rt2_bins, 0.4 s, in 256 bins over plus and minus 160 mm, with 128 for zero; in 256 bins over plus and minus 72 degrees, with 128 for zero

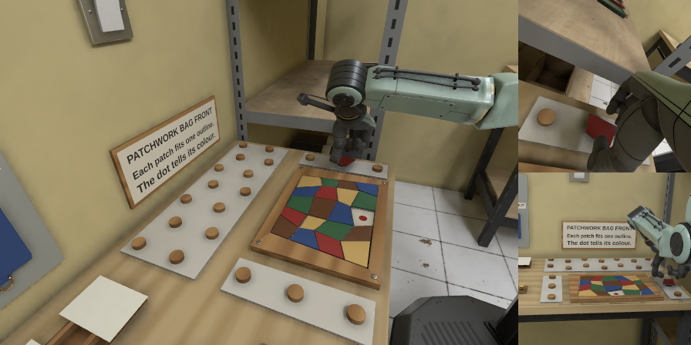R 480 -255 18, 5 -7 -100, -63 -77 2, 25, tips 22 25 129, 22 87 131, 8 52 90, -13 48 80. Base. Camera 696 404 384, 2 -85 -53, -100 1 -4

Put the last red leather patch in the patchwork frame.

0 128 129 121 128 129 127 199 128 128 128 128 128 128 128 128 128 128 128 128 128 128 128
